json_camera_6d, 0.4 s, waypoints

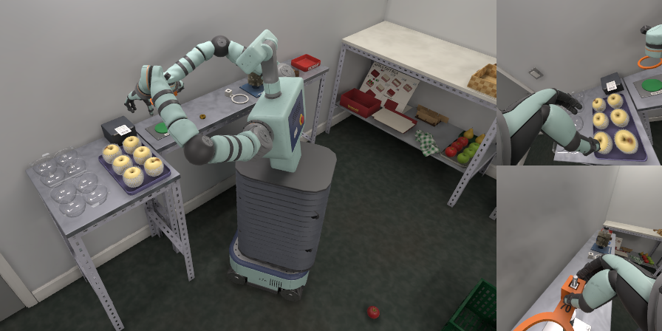R -356 -354 1737, -42 30 86, 73 -46 51, 23, tips 13 19 105, 17 55 105, 2 55 104. L -382 -198 1322, 4 62 78, 95 23 -23, 58, tips 12 -4 104, 18 -75 105, 3 -75 106. Base. Camera 1947, 1 -74 -67
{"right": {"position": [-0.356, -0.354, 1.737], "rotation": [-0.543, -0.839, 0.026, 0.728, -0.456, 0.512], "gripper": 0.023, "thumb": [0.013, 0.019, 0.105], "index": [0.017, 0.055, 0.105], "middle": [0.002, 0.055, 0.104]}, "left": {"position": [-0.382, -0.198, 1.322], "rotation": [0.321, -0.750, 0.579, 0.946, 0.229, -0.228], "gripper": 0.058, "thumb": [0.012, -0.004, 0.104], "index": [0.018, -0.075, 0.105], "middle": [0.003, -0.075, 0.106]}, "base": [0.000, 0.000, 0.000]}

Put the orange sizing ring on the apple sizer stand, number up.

{"right": {"position": [-0.357, -0.312, 1.775], "rotation": [-0.544, -0.839, 0.026, 0.729, -0.457, 0.510], "gripper": 0.008, "thumb": [0.017, 0.062, 0.082], "index": [0.017, 0.027, 0.092], "middle": [0.004, 0.040, 0.098]}, "left": {"position": [-0.383, -0.198, 1.322], "rotation": [0.321, -0.749, 0.579, 0.946, 0.228, -0.229], "gripper": 0.058, "thumb": [0.013, -0.004, 0.104], "index": [0.018, -0.074, 0.105], "middle": [0.003, -0.074, 0.105]}, "base": [0.000, 0.000, 0.000]}
